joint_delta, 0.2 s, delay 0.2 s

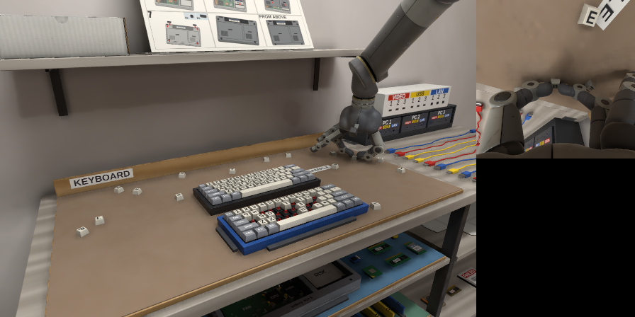R joints 57 49 12 79 -33 46 -55, 508 -569 24, 10 -25 -96, 99 12 8, 9, tips 0 -17 159, 30 124 158, 0 15 161, -30 125 157. Torso joints 686. Base. Camera 203 349 352, 61 -71 -35, -76 -65 -2

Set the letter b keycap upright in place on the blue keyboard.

R494483499526498492534491t500502498i500495504m500496497r500493506 B500500500
